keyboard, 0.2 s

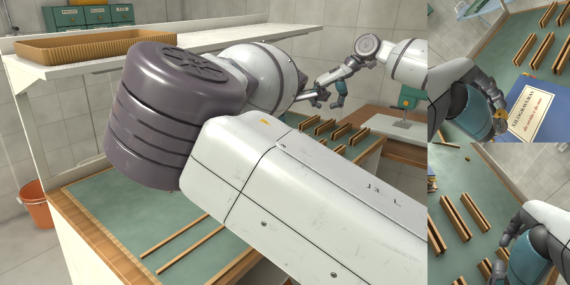R 415 393 1108, 0 100 0, -97 0 25, 14, tips 24 34 133, 26 82 135, 9 54 93. L 151 394 799, 1 100 1, 19 1 -98, 14, tips 20 -41 153, 33 -76 154, 8 -75 154. Base. Camera 519, -1 43 90, 100 2 0

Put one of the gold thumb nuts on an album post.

L> a28 f5 s11 q5 x14
